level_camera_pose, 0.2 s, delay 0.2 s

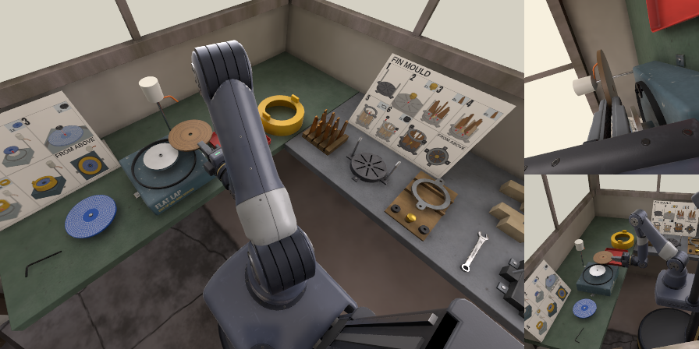R -202 571 509, -66 1 75, 1 100 -1, 6. Base. Camera 714, 0 82 57, 100 0 0
R450643377434501575501600499006 B500500500

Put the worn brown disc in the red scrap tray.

R472644394435503576502600498000
